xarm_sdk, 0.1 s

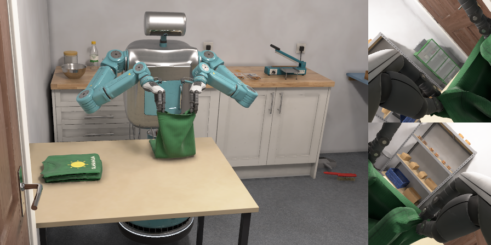R 490 -71 248, 39 13 -91, 87 28 41, 0, tips 14 37 125, 22 49 125, 3 45 125. L 491 72 247, 39 -13 -91, -86 29 -41, 0, tips 15 -37 125, 21 -50 126, 3 -46 125. Base. Camera 2232 -377 856, -91 22 -35, 21 98 5
right.set_servo_cartesian([489.5, -70.9, 247.6, 155.9, -0.1, 107.9])
right.set_gripper_position(0)
right.move_thumb(14.2, 36.7, 124.7)
right.move_index(21.5, 48.6, 125.1)
right.move_middle(2.6, 45.5, 124.9)
left.set_servo_cartesian([491.2, 71.9, 247.0, -155.9, 0.1, -108.8])
left.set_gripper_position(0)
left.move_thumb(14.8, -37.0, 125.1)
left.move_index(20.9, -50.4, 125.6)
left.move_middle(2.6, -46.3, 125.5)
base.move(0.0, 0.0, 0.0)

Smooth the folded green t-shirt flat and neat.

right.set_servo_cartesian([505.1, -73.0, 242.2, 156.0, -0.1, 107.9])
right.move_thumb(18.1, 65.1, 112.1)
right.move_index(18.7, 30.6, 116.4)
right.move_middle(5.0, 38.8, 119.7)
left.set_servo_cartesian([506.9, 73.4, 241.1, -155.9, 0.1, -108.8])
left.move_thumb(18.2, -66.4, 112.4)
left.move_index(19.1, -30.5, 116.7)
left.move_middle(4.8, -38.0, 120.5)
